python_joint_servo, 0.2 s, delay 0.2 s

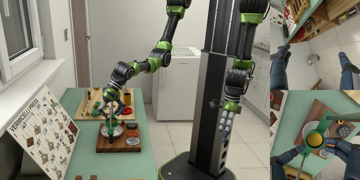R joints -13 25 72 -13 -57 -161, 683 -112 130, 3 -1 -100, -100 7 -3, 44, tips 0 -31 130, 12 30 131, -12 31 131. L joints 20 -10 120 0 -104 0, 473 365 168, 67 24 -70, -66 -24 -71, 126, tips 0 75 145, 12 -74 147, -12 -74 147. Torso joints 728. Base. Camera 1292 731 683, -62 -69 -37, -74 67 1
right.servo_j([-0.218, 0.436, 1.263, -0.233, -1.003, -2.806])
right.gripper.move(0.044)
right.move_thumb(0.000, -0.031, 0.130)
right.move_index(0.012, 0.030, 0.131)
right.move_middle(-0.012, 0.031, 0.131)
left.servo_j([0.352, -0.175, 2.094, -0.002, -1.821, -0.007])
left.gripper.move(0.126)
left.move_thumb(0.000, 0.075, 0.145)
left.move_index(0.012, -0.074, 0.147)
left.move_middle(-0.012, -0.074, 0.147)
torso.move(0.728)
base.move(0.000, 0.000, 0.000)

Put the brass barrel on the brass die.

right.servo_j([-0.219, 0.439, 1.319, -0.225, -1.063, -2.821])
right.gripper.move(0.049)
right.move_thumb(0.000, -0.033, 0.130)
right.move_index(0.012, 0.033, 0.132)
right.move_middle(-0.012, 0.033, 0.132)
